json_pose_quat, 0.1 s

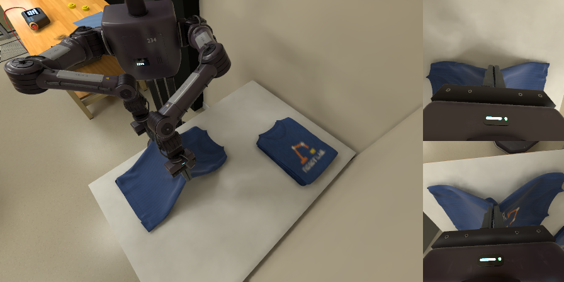R 402 -47 166, 16 9 -98, -50 87 0, 3. L 631 87 167, 30 17 -94, 50 -87 0, 3. Base. Camera 958 120 942, -53 11 -84, 19 98 0
{"right": {"position": [0.402, -0.047, 0.166], "rotation": [0.091, -0.256, 0.962, 0.025], "gripper": 0.003}, "left": {"position": [0.631, 0.087, 0.167], "rotation": [0.045, -0.951, -0.253, -0.169], "gripper": 0.003}, "base": [0.000, 0.000, 0.000]}

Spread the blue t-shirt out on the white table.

{"right": {"position": [0.401, -0.047, 0.166], "gripper": 0.001}, "left": {"rotation": [0.045, -0.951, -0.254, -0.168], "gripper": 0.000}}
